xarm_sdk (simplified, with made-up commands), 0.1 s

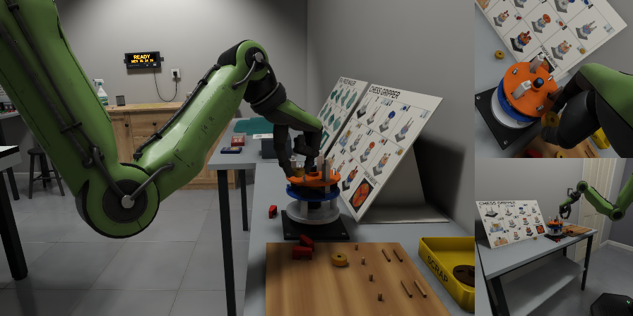R 498 -250 151, -2 -7 -100, 96 -26 0, 10, tips 16 29 124, 15 64 125, 7 45 63, -10 42 56. Base. Camera 52 -676 352, 56 78 -27, 80 -59 -5
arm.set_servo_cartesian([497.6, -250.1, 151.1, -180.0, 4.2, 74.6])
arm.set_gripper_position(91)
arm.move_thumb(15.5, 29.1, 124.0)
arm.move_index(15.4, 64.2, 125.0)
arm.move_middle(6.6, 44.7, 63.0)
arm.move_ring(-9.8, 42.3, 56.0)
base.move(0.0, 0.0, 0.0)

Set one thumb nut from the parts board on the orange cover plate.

arm.set_servo_cartesian([520.8, -242.2, 158.0, -179.6, 4.1, 76.9])
arm.set_gripper_position(0)
arm.move_thumb(16.2, 39.4, 121.4)
arm.move_index(17.1, 54.3, 122.1)
arm.move_middle(6.6, 44.9, 62.9)
arm.move_ring(-9.8, 42.4, 55.8)
